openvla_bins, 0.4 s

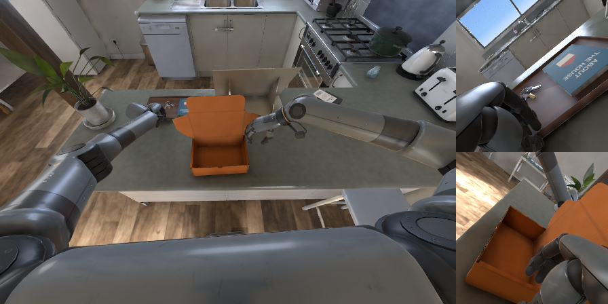R 121 -47 635, -8 53 85, -99 -16 1, 35, tips 17 21 123, 26 73 125, 6 73 125, -15 74 121. L -377 -197 875, 0 36 93, 1 93 -36, 6, tips 17 -39 124, 25 -62 125, 6 -61 125, -14 -58 121. Base. Head -4 57. Camera 650, 0 -54 -84

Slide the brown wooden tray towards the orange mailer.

128 128 128 128 128 128 95 128 128 128 128 128 128 128 128 128 128 128 128 121 141 120 128 128 128 0 130 113 121 127 138 125 128 134 126 128 129 128 128 128 128 128 128
